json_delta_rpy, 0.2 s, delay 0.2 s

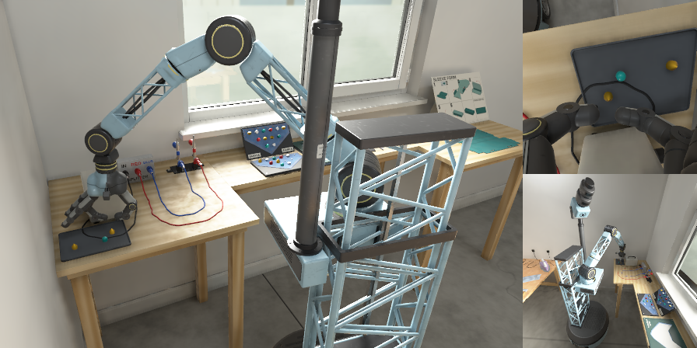R 357 682 58, 1 7 -100, 7 100 7, 19, tips 0 -25 157, 30 124 158, 0 17 157, -30 124 158. Base. Camera -785 579 773, 84 -29 -46, -31 -95 3

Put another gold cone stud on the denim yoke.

{"arm": {"position": {"x": 0.1, "y": 0.3, "z": -6.9}, "grip": 0.16, "thumb": {"thumb_x": 0.0, "thumb_y": -2.4, "thumb_z": 1.4}, "index": {"index_x": 0.0, "index_y": 1.6, "index_z": -1.9}, "middle": {"middle_x": 0.0, "middle_y": 4.1, "middle_z": 1.8}, "ring": {"ring_x": 0.0, "ring_y": 1.6, "ring_z": -1.9}}}
